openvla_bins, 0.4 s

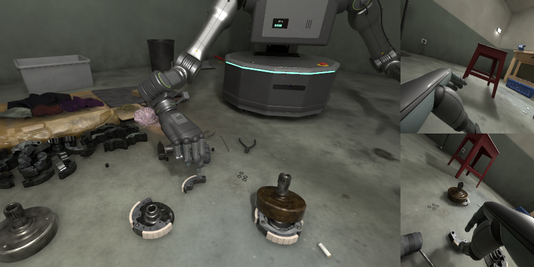R -22 89 611, 9 94 34, 65 20 -73, 14, tips 18 33 148, 18 79 149, 8 51 88, -12 48 79, -26 46 71. L 811 -64 726, -69 66 -28, -48 -13 87, 114, tips 18 13 147, 25 -124 148, 5 -124 149, -15 -125 145, -33 -123 122. Camera 432, 2 -88 -47

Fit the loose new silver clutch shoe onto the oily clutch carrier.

128 129 128 128 128 127 32 128 128 128 128 128 128 128 128 128 128 128 128 128 128 128 128 128 128 128 128 128 255 128 128 128 128 128 128 128 128 128 128 128 128 128 128 128
